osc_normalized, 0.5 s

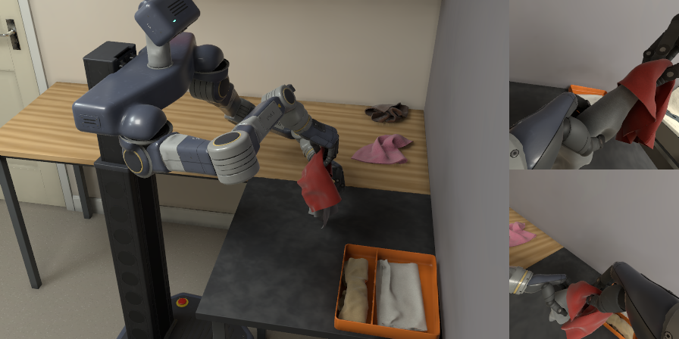R 467 62 304, 0 21 -98, 96 26 5, 0, tips 15 40 125, 22 52 126, 5 49 126, -12 47 122, -28 49 110. L 472 88 170, -3 -91 -41, -100 5 -3, 29, tips 15 -23 124, 21 -66 125, 4 -69 125, -12 -70 122, -27 -68 109. Base. Camera 689 -1295 1129, -25 81 -54, 96 29 -1

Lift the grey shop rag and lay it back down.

[0.000, 0.000, 0.000, 0.000, 0.000, 0.000, 1.00, 0.000, 0.000, 0.000, 0.000, 0.000, 0.000, 0.000, 0.000, 0.000, 0.000, 0.000, 0.000, 0.000, 0.000, 0.000, 0.000, 0.000, 0.000, 0.000, 0.000, 0.000, 0.76, 0.001, -0.042, 0.001, 0.000, 0.049, 0.001, 0.000, 0.050, 0.000, 0.000, 0.050, 0.000, -0.001, 0.051, 0.000, 0.000, 0.000, 0.000]
